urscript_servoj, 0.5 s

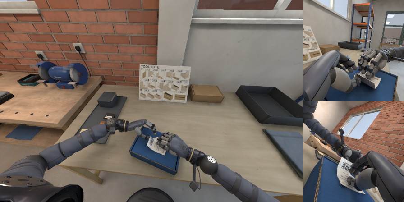R joints 14 46 -57 119 -34 11 69, 364 17 95, 28 75 -60, 20 57 80, 10, tips 16 35 124, 21 60 125, 4 60 125, -13 60 121, -27 63 109. L joints 14 50 -38 109 -53 40 140, 393 68 112, -28 -79 -55, -68 56 -47, 21, tips 16 -30 124, 21 -65 125, 4 -65 125, -13 -66 122, -27 -68 109. Torso joints 719. Base. Head 11 43. Camera 129 14 616, 72 15 -68, 20 -98 0
servoj([0.2409, 0.8064, -0.9961, 2.0816, -0.6002, 0.1916, 1.2095]) # right
rq_move(229) # right
set_thumb([0.016, 0.035, 0.124]) # right
set_index([0.021, 0.060, 0.125]) # right
set_middle([0.004, 0.060, 0.125]) # right
set_ring([-0.013, 0.060, 0.121]) # right
set_little([-0.027, 0.063, 0.109]) # right
servoj([0.2433, 0.8687, -0.6699, 1.9049, -0.9234, 0.7043, 2.4444]) # left
rq_move(200) # left
set_thumb([0.016, -0.030, 0.124]) # left
set_index([0.021, -0.065, 0.125]) # left
set_middle([0.004, -0.065, 0.125]) # left
set_ring([-0.013, -0.066, 0.122]) # left
set_little([-0.027, -0.068, 0.109]) # left
set_torso([0.719])
set_base([0.000, 0.000, 0.0000])
set_head([0.1998, 0.7514])

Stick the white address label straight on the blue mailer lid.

servoj([0.2389, 0.7987, -1.0023, 2.0626, -0.6046, 0.1925, 1.2052]) # right
rq_move(146) # right
set_thumb([0.014, 0.004, 0.125]) # right
set_middle([0.004, 0.061, 0.125]) # right
set_ring([-0.013, 0.061, 0.122]) # right
servoj([0.2329, 0.8883, -0.6377, 1.8812, -0.8833, 0.7439, 2.4144]) # left
rq_move(195) # left
set_thumb([0.012, -0.028, 0.124]) # left
set_ring([-0.013, -0.067, 0.122]) # left
set_base([0.000, 0.000, 0.0005])
